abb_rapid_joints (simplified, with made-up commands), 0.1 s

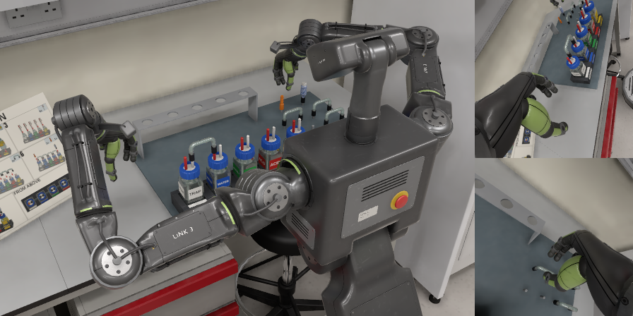R joints 106 41 -99 93 74 -71 58, 580 -183 195, -5 2 -100, 100 -4 -5, 28, tips 15 25 124, 24 69 125, 6 69 125, -10 40 66, -21 39 59. L joints 151 98 -111 106 115 -98 -27, 319 428 283, -1 1 -100, -68 73 1, 60, tips 15 -9 124, 24 -85 125, 6 -85 126, -10 -40 66, -22 -40 59. Torso joints 457. Base. Camera -669 663 1038, 70 -38 -60, -49 -87 -2
T_ROB_R: MoveAbsJ [106.4,41.2,-99.1,92.8,74.5,-70.8,58.1], v10, fine, tool0;
T_ROB_R: g_MoveTo 28.5;
T_ROB_R: Set_thumb [15.1,25.1,124.1];
T_ROB_R: Set_index [23.6,68.6,125.2];
T_ROB_R: Set_middle [6.2,68.7,125.4];
T_ROB_R: Set_ring [-9.7,40.5,65.7];
T_ROB_R: Set_little [-21.1,38.9,59.5];
T_ROB_L: MoveAbsJ [150.7,97.6,-111.0,105.9,115.0,-98.4,-27.2], v10, fine, tool0;
T_ROB_L: g_MoveTo 60.5;
T_ROB_L: Set_thumb [14.9,-9.2,124.5];
T_ROB_L: Set_index [24.1,-84.7,125.3];
T_ROB_L: Set_middle [5.8,-84.5,125.6];
T_ROB_L: Set_ring [-9.9,-40.1,65.7];
T_ROB_L: Set_little [-21.7,-39.6,59.4];
Set_torso [456.6];
Set_base [0.0,0.0,0.0];

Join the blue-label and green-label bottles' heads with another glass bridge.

T_ROB_R: MoveAbsJ [102.2,44.1,-99.6,88.3,72.8,-65.6,50.0], v400, fine, tool0;
T_ROB_R: g_MoveTo 28.7;
T_ROB_R: Set_thumb [14.6,24.7,125.0];
T_ROB_R: Set_index [23.6,68.7,125.2];
T_ROB_R: Set_middle [6.3,68.7,125.4];
T_ROB_R: Set_ring [-9.8,39.9,66.1];
T_ROB_R: Set_little [-20.9,38.8,59.5];
T_ROB_L: MoveAbsJ [150.6,97.6,-111.0,105.8,115.0,-98.4,-27.3], v10, fine, tool0;
T_ROB_L: Set_thumb [15.5,-9.4,124.5];
T_ROB_L: Set_index [24.1,-84.9,125.2];
T_ROB_L: Set_middle [5.6,-85.1,125.5];
T_ROB_L: Set_ring [-9.9,-40.3,65.0];
T_ROB_L: Set_little [-21.4,-39.7,58.8];
